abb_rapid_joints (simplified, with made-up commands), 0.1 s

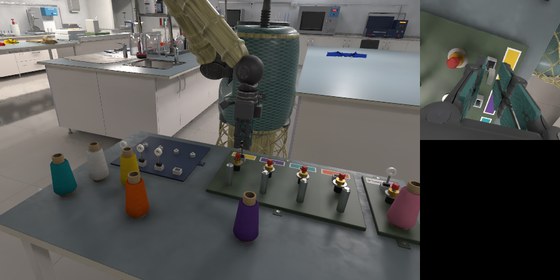R joints 141 21 39 124 124 48 169, 581 -56 86, 1 0 -100, -98 20 -1, 22. Torso joints 526. Camera 1363 -63 455, -90 -12 -43, -14 99 3
MoveAbsJ [140.9,21.1,39.2,123.6,124.3,48.3,169.1], v10, fine, tool0;
g_MoveTo 21.6;
Set_torso [526.0];

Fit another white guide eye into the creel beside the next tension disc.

MoveAbsJ [143.7,21.1,38.7,123.1,128.0,49.5,166.1], v150, fine, tool0;
